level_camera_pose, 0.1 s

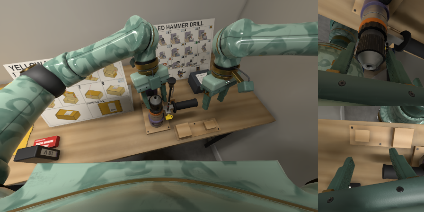R 202 362 233, 11 97 -20, -88 0 -48, 65. L -11 356 230, 17 93 -33, 89 0 46, 57. Base. Camera 553, 0 86 51, 100 0 0
R551591308511597480412500452065 L497589308517593467589500546057 B500500500

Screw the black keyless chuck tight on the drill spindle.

R550591308 L497589308528593475566500575057
